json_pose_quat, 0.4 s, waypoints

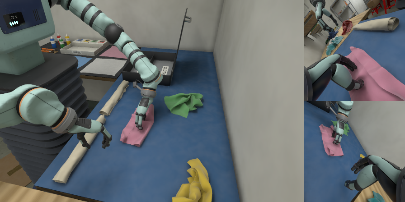R 414 -231 121, 0 0 -100, 87 50 0, 31, tips 13 18 104, 18 62 105, 3 62 105. L 478 5 13, 0 -2 -100, 5 100 -2, 36, tips 13 -17 104, 17 -64 105, 4 -67 105. Base. Camera 662 -528 527, -21 79 -58, 97 25 0
{"right": {"position": [0.414, -0.231, 0.121], "rotation": [0.002, -0.502, -0.865, -0.001], "gripper": 0.031, "thumb": [0.013, 0.018, 0.104], "index": [0.018, 0.062, 0.105], "middle": [0.003, 0.062, 0.105]}, "left": {"position": [0.478, 0.005, 0.013], "rotation": [0.000, 0.023, 1.000, -0.011], "gripper": 0.036, "thumb": [0.013, -0.017, 0.104], "index": [0.017, -0.064, 0.105], "middle": [0.004, -0.067, 0.105]}, "base": [0.000, 0.000, 0.000]}

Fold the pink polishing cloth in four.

{"right": {"thumb": [0.013, 0.017, 0.104]}, "left": {"position": [0.478, 0.005, 0.011], "rotation": [0.000, 0.024, 1.000, -0.014], "gripper": 0.045, "thumb": [0.013, -0.010, 0.105], "index": [0.017, -0.068, 0.105], "middle": [0.004, -0.068, 0.105]}}
